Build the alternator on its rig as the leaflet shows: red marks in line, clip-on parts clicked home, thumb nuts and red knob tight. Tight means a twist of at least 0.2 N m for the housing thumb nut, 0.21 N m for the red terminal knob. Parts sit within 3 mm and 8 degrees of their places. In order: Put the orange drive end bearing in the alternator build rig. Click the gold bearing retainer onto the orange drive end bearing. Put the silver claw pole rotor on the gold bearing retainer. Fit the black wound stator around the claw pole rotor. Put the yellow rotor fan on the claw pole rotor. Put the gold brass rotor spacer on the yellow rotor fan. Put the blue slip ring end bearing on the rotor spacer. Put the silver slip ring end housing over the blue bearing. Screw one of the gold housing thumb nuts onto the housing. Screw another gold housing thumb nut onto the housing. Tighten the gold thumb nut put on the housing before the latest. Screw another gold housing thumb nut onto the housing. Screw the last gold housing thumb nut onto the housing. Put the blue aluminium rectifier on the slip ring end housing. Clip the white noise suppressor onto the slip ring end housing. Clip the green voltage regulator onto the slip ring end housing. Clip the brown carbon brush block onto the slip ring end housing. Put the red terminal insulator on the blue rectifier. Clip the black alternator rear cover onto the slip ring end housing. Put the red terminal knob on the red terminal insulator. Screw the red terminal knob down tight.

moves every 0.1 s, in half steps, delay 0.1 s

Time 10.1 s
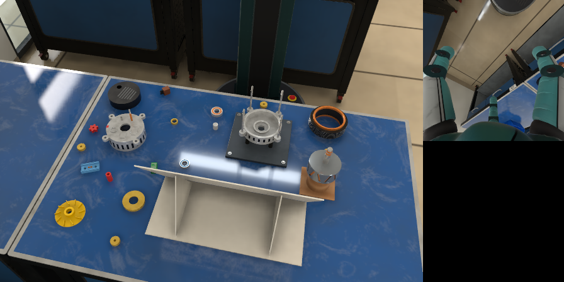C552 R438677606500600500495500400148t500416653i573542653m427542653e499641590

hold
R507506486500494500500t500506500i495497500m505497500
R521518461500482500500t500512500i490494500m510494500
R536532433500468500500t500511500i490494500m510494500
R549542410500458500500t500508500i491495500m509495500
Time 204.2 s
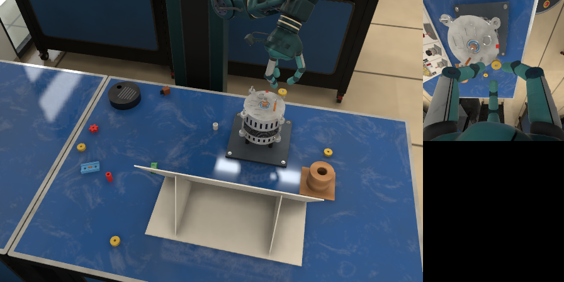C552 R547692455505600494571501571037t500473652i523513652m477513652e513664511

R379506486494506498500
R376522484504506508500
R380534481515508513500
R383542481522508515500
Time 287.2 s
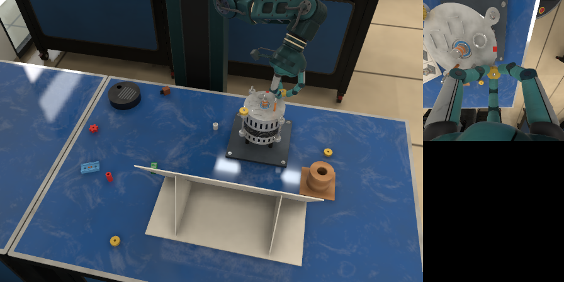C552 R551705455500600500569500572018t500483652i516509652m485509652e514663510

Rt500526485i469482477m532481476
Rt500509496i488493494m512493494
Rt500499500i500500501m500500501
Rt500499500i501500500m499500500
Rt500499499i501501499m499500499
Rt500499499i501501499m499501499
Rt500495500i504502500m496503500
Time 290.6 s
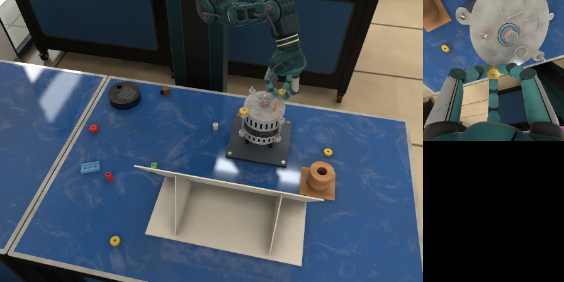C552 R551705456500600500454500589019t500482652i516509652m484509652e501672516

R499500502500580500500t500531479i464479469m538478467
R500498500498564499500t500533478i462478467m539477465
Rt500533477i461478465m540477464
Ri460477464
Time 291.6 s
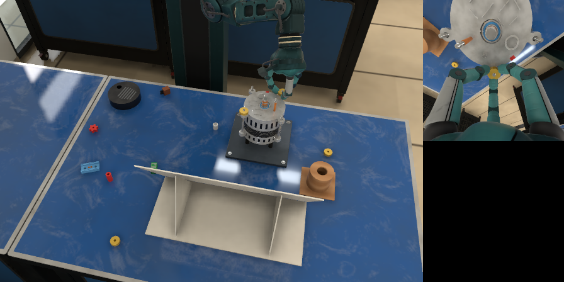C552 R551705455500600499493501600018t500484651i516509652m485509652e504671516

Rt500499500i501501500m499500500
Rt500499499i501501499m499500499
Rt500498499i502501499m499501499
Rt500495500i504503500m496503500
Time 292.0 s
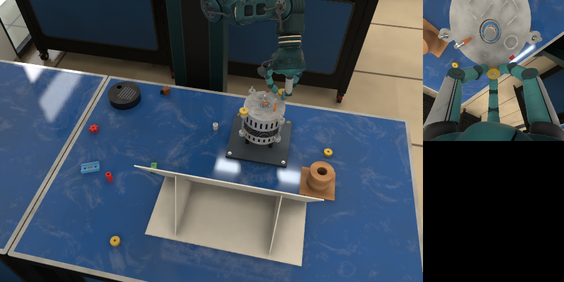C552 R551705456500600500494501600024t500480652i518510652m482510652e505671516

Rt500494501i505503501
Rt500494501i503502501
Rt500495501i503501501
hold
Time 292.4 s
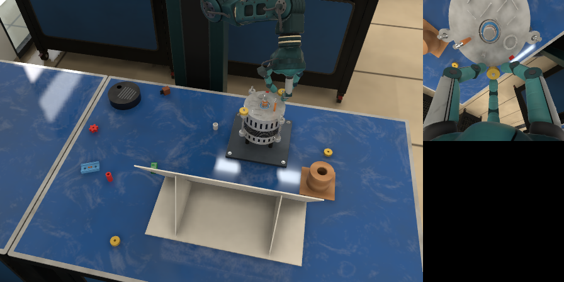C552 R550705456500600500494500600033t500475652i522512652m479512652e505671516

Ri502501501
Rt500501500i498499500m503498499
Rt500507498i491495497m510494496
Rt500513495i485491493m516491493
R500486500t500512495i486492493
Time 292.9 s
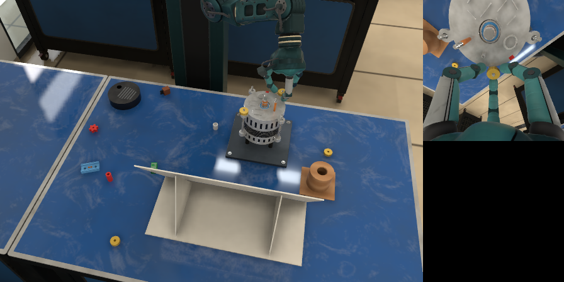C552 R551705456500600500494500600029t500475652i519511651m482510651e505671516

R499456497t500495502i506504502m493504502
R498428489500508500500t500493503i508505503m491505503
R495430482500516500500t500493503i509505504m491505503
R497462486500514500500t500498501i503502501m497502501
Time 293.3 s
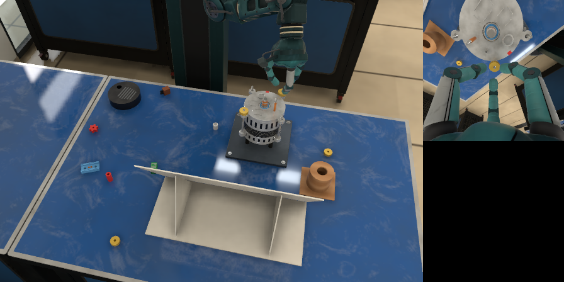C552 R550695454500600499498501600033t500475652i521512652m479512652e507669514

hold
hold
hold
R499484494498506499500
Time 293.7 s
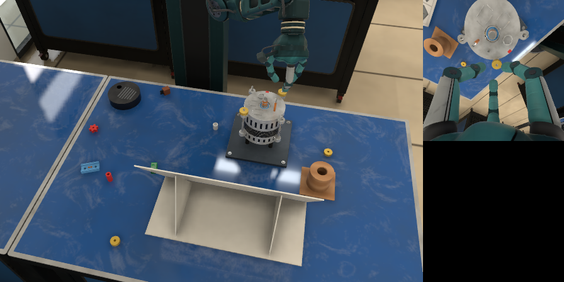C552 R550693453500600499503501600035t500474653i522513652m477513653e509667511

R496468485497514501500
R492454461496536499500
R488452439494558498500t500503500i498499500m503498500
R487462426492570497500t500509500i493496500m508496500
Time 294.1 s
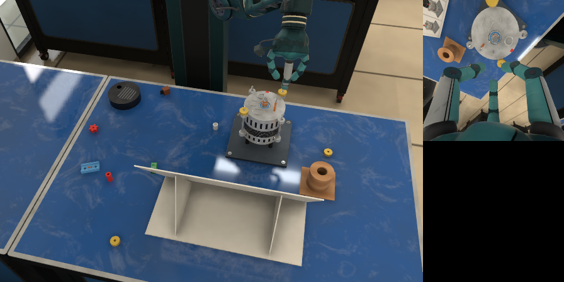C552 R549685448501600497521503598035t500475653i522513652m477513653e511663508

R486476425491572496500t500504500i497498500m503498500
R484484427492570494500t500511495i486492493m514492493
R483484428492570494500t500503500i498499500m503498500
R482484430491570492500t500503501i499499501m502499501
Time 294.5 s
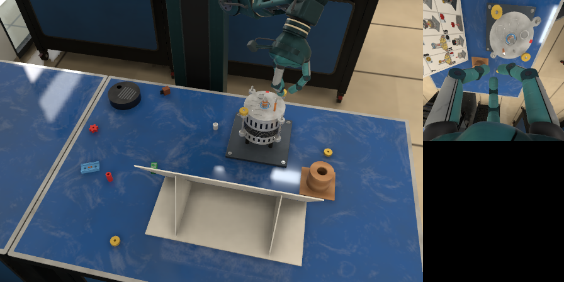C552 R546681432501600491567506574013t500485650i513507649m488507650e517652497

R482484430491570492500i501501503m499500503
R481486429492570490500t500505498i495497498m506496497
R479484431489570488500t500518490i478487486m523487485
R478484437485570483500t500502499i497498499m503498499
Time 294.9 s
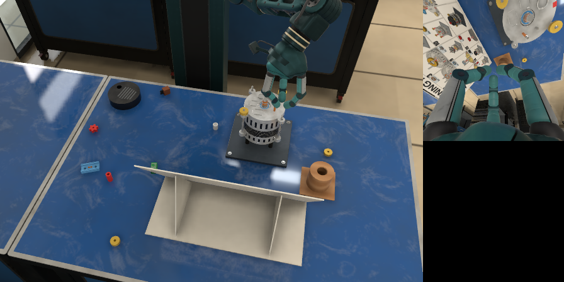C552 R541677416501599485595504531006t500488651i511506650m491505650e519636485

R476486443480566477500t500507497i491495495m509495495
R475486444473564472500t500494503i505503504m494504504
R475486447471562468500
R475486447470560465500i505503503
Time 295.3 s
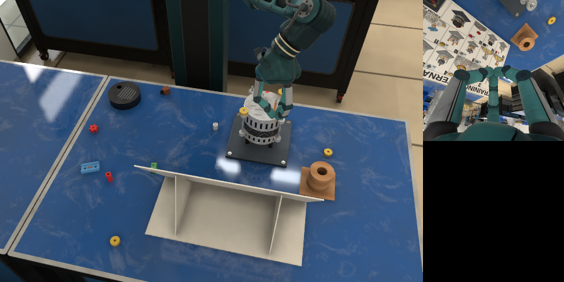C552 R537674404507594467598487484003t500489651i509505651m492505651e517624476

R473488448473560462500
R470486448478560461500
R468484447484558460500
R465484448488558458500
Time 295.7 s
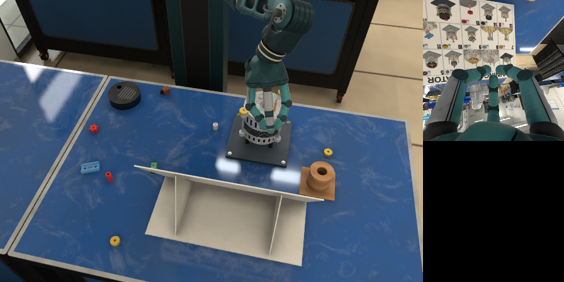C552 R531671392511584446575457449011t500486652i512507652m488507652e510626474

R463486451489558456500
R462486453493556457500
R461486454496554456500
R458484455499554456500
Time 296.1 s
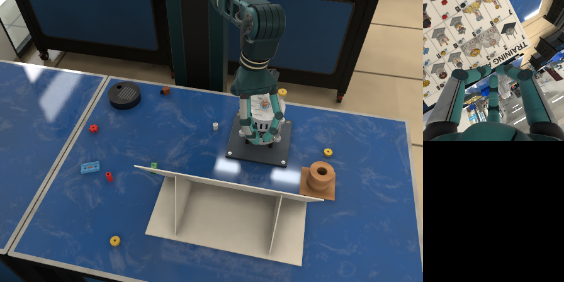C552 R524668383511576436538438432012t500486652i512507652m488507652e502623469

R458486459499550458500
R474490475499532473500
hold
R501500498
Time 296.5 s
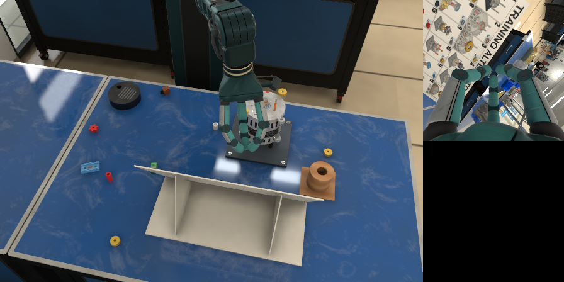C552 R516665375509573432494432427012t500486652i512507652m488507653e494618465

hold
R500498500
hold
hold
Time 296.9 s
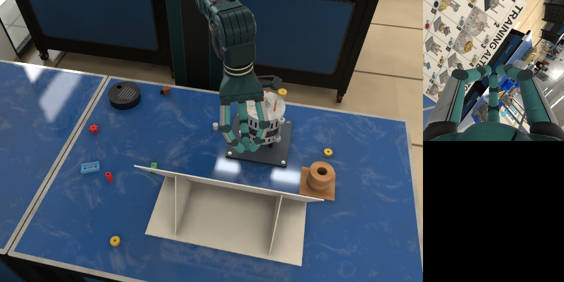C552 R516665375510572432495432427012t500486652i512507652m488507653e494617465

R480496484499520480500
R462490470497542462500
R447486464498552453500
R446486466498550450500
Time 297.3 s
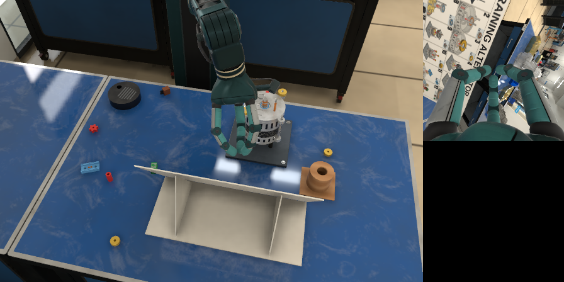C552 R511664371508570429469434431012t500486652i512507652m488507653e490618464

R443484466498550450500
R445486470496548452500
R444484472501548452500
R442486475505546453500
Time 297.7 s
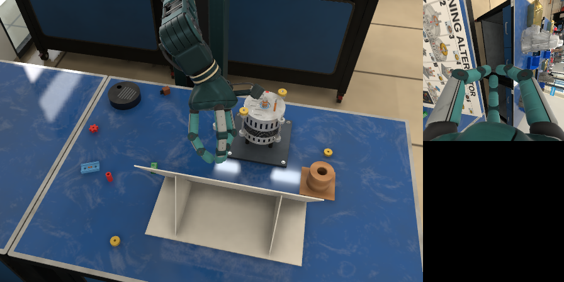C552 R501661364506566425430449449012t500486652i512507652m488507653e480622464

R439484476505546450500
R438486477502546451500
R437486479504546452500
R436484481508546452500
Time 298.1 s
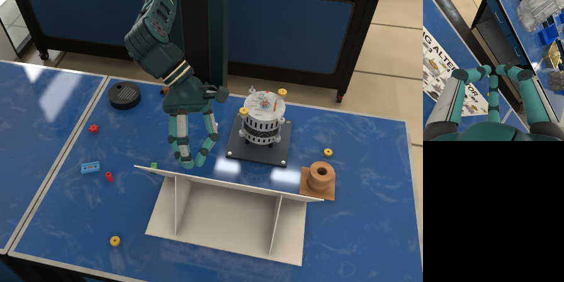C552 R486658359504567426403485481012t500486652i512507652m488507653e471623464

R435484482510548453500
R434484484510548453500
R432486486508548452500
R430484486508550452500
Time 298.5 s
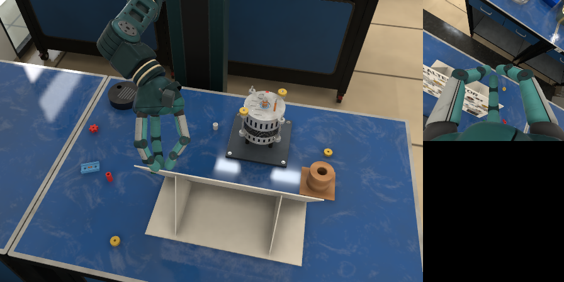C552 R474655356503570429402516512012t500486652i512507652m488507653e463622464

R429486488507550454500
R430484489509550455500
R430484489511550455500
R430482489513550453500
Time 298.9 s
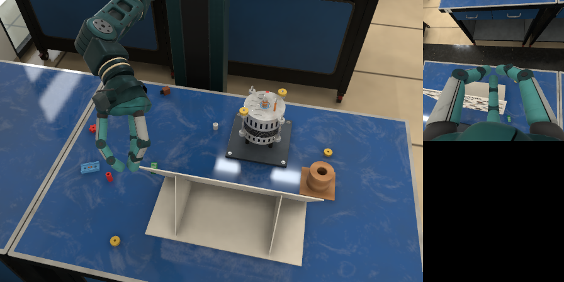C552 R457651353503574433428548550012t500486652i512507652m488507653e457622465

R427484490507552454500
R425486493499552456500
R434488494495548461500
R444490494496540466500
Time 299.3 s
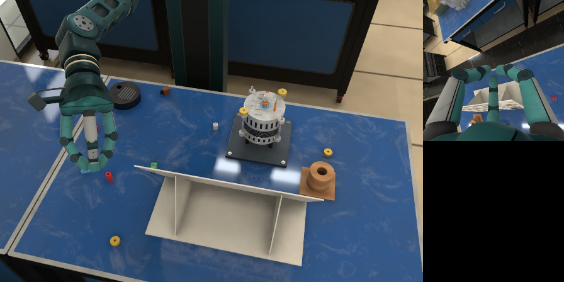C552 R442648352504575434470564571012t500486652i512507652m488507653e452619466

R460492495496530473500
R473494496497520483500
R488500499500510493500
R496498499
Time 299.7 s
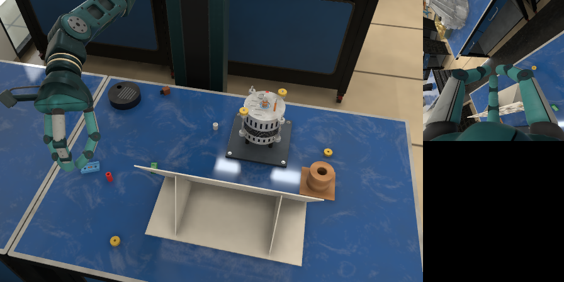C552 R434646351504573432496568573012t500486652i512507652m488507653e450620466

R500500500500500500500
hold
hold
hold
R500504500
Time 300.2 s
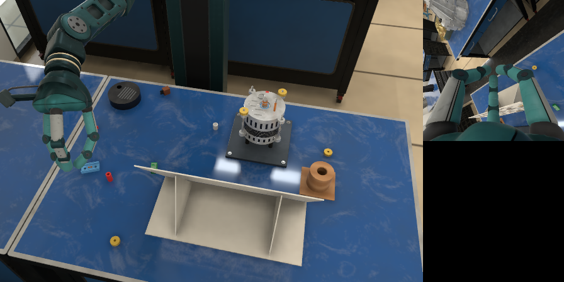C552 R434646351504573432496568573012t500486652i512507652m488507653e450619466

R500510500e500512500
R500518500e500522500
R500526500e500528500
R500528500e500530500
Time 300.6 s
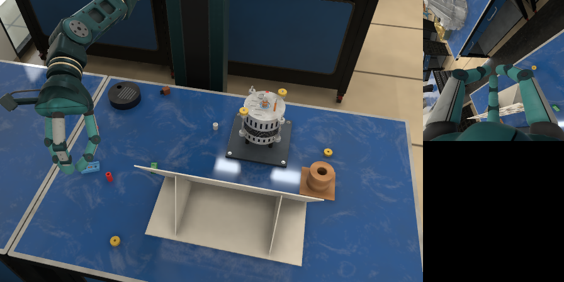C552 R434649351504573432496568573012t500486652i512507652m488507653e450622466

R500536500e500536500
R500544500e500542500
R500550500e500546500
R500554500e500546500
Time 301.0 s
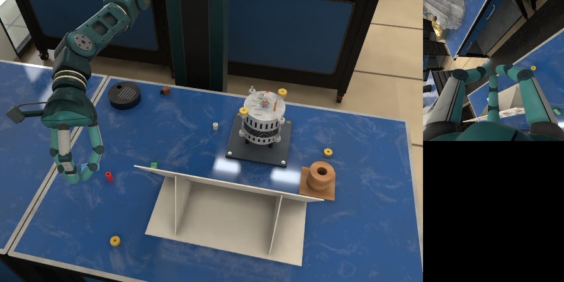C552 R434658351504573432496568573012t500486652i512507652m488507653e450629466

R500552500e500544500
R500548500e500544500
R500542500e500544500
R500542500e500544500
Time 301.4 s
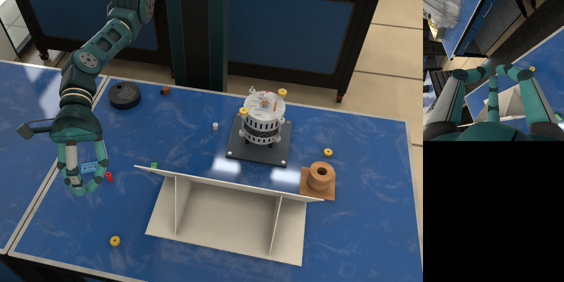C552 R434667351504573432496568573012t500486652i512507652m488507653e450639466

R500544500e500544500
R500544500e500544500
R500544500e500544500
R500544500e500544500
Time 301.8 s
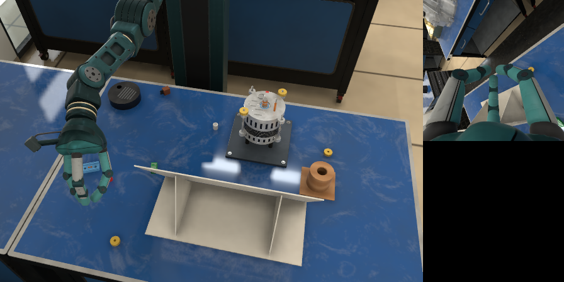C552 R434678351504573432496568573012t500486652i512507652m488507653e450648466

R500542500e500544500
R500544500e500544500
R500546500e500544500
R500544500e500544500
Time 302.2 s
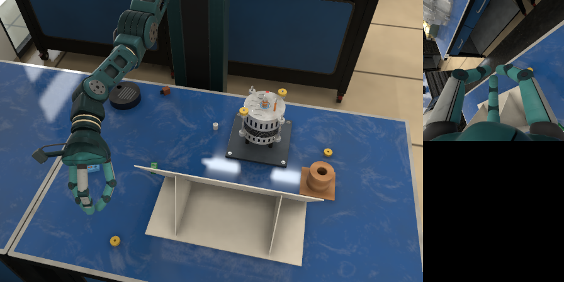C552 R434687351504573432496568573012t500486652i512507652m488507653e450658466

R500544500e500544500
R500542500e500544500
R500542500e500544500
R500544500e500546500
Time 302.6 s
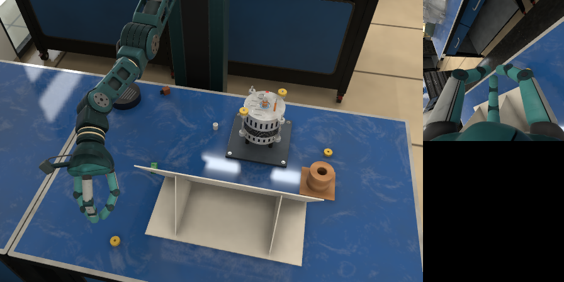C552 R434696351504573432496568573012t500486652i512507652m488507653e450667466

R500546500e500546500
R500546500e500546500
R500546500e500546500
R500546500e500546500
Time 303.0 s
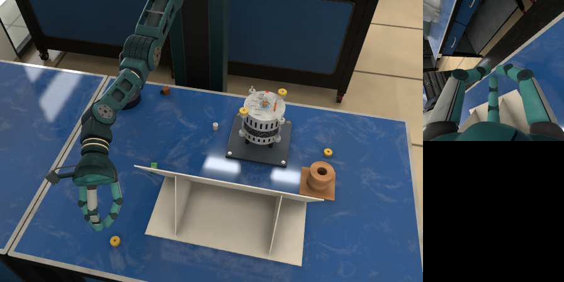C552 R434705351504573432496568573012t500486652i512507652m488507653e450677466

R500548500e500546500
R500546500e500546500
R500546500e500546500
R500544500e500546500
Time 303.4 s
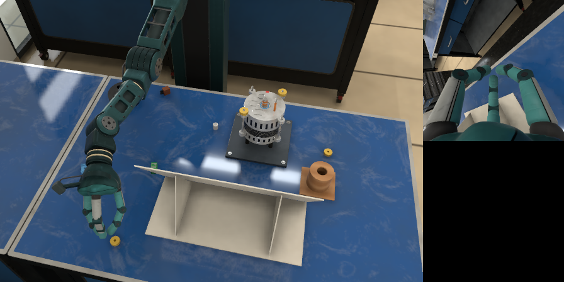C552 R434716351504573432496568573012t500486652i512507652m488507653e450687466

R500544500e500546500
R500544500e500546500
R500548500e500546500
R500548500e500548500
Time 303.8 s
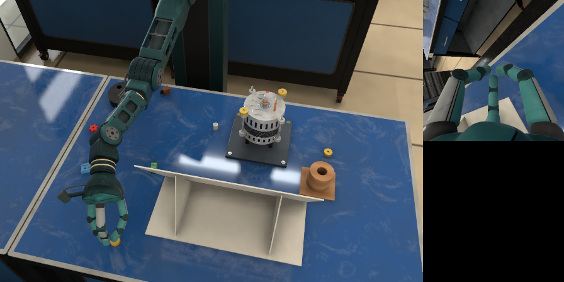C552 R434726351504573432496568573012t500486652i512507652m488507653e450697466

R500544500e500548500
R500540500e500546500
R500534500e500546500
R500526500e500536500
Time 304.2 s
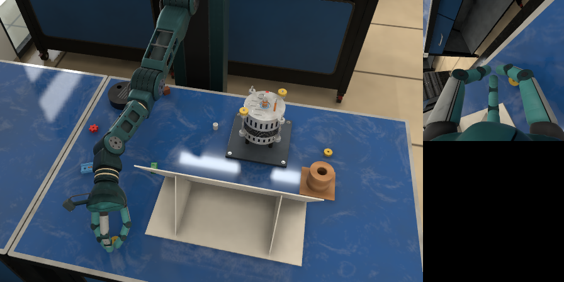C552 R434735351504573432496568573012t500486652i512507652m488507653e450707466

R500520500e500520500
R500512500e502510501
hold
hold
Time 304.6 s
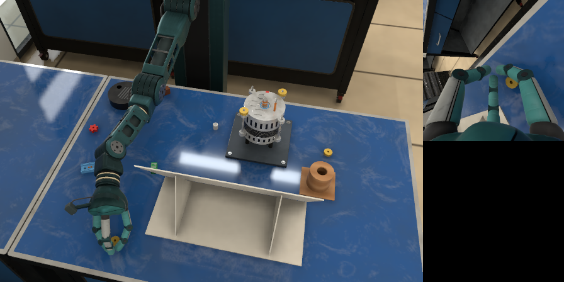C552 R434739351504573432496568573012t500486652i512507652m488507653e450712466

hold
R499506502503500499500
R496512502504500501500
R496518502504502501500
R497524501
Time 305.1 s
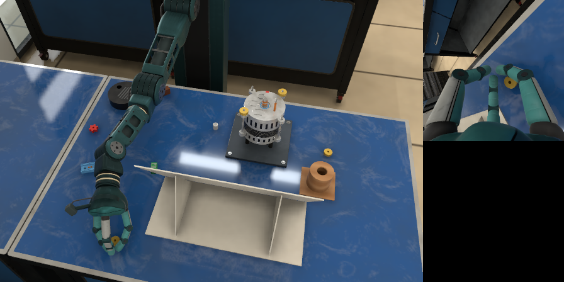C552 R434740351504574433496567574012t500486652i512507652m488507653e450711466

R500522500
R500512500
R500506507506498502500
R500502514513498502500
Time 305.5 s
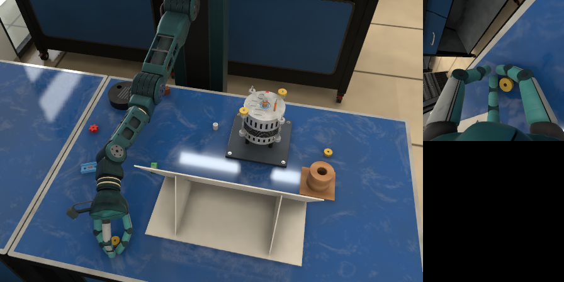C552 R433744351503575434497566575012t500486652i512507652m488507653e450711466

R499500519519500501500
R498500521521500502500
R499500523523500501500
R498500528526500501500
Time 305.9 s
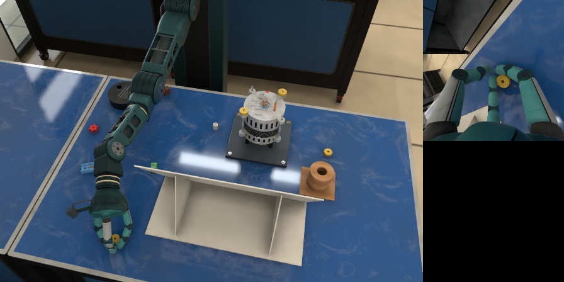C552 R433744354503581442496559581011t500486652i512507652m488507652e450709466

R498502532528500502500m499501500
R498502535529500503500
R499502540531500501500
R499500545531502501500
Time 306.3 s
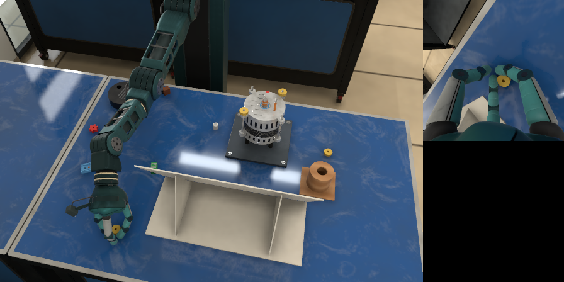C552 R433744362502592460495540592011t500486652i511507652m488507652e449703464

R496502548529502503500i502501501
R496502548528500502500m499501501
R497502547526500501500
R497502547523500501500
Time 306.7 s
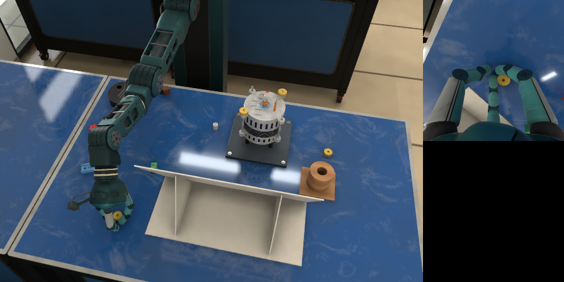C552 R432745372501598480496520598011t500486652i512507652m488507652e450701464

R499502545519500501500i502501501
R498502542514500500500m499501501
R499502538512498501500
R498502532509498501500
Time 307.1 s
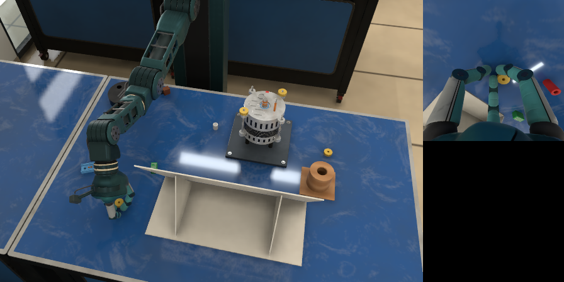C552 R432745381500600493496507600012t500486652i512507652m488507652e449705465

R497502529507500500500
R498502525
R500502522503500499500
R499502519
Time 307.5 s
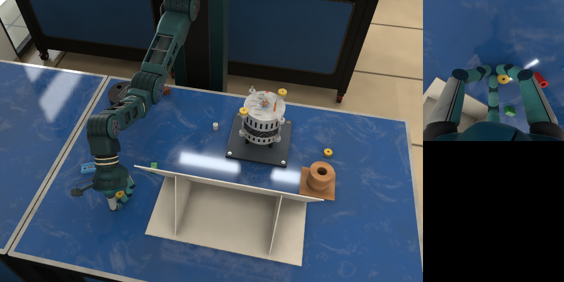C552 R431745389500600498495502600013t500486652i513508653m487507653e449711466

R499502512i499500500
hold
hold
Rm499501500
